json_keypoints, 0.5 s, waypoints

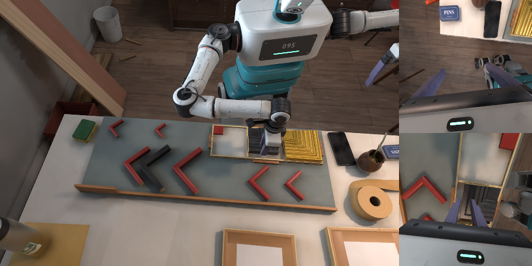R 420 -125 57, -3 1 -100, -97 24 3, 30. L 291 365 212, 0 0 -100, 0 -100 0, 128. Base. Camera 871 -448 975, -52 8 -85, 16 99 -1
{"right": {"points": [424.0, -125.4, 176.7, 444.8, -130.9, 56.0, 396.2, -118.6, 57.5]}, "left": {"points": [291.3, 364.7, 331.8, 291.4, 290.7, 211.8, 291.3, 438.7, 211.7]}, "base": [0.0, 0.0, 0.000]}

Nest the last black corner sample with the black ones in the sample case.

{"right": {"points": [423.2, -139.1, 202.3, 445.4, -146.6, 81.6, 394.0, -129.7, 83.2]}, "left": {"points": [291.0, 364.6, 331.8, 291.3, 290.6, 211.8, 291.2, 438.6, 211.8]}, "base": [-0.6, 0.1, 0.000]}
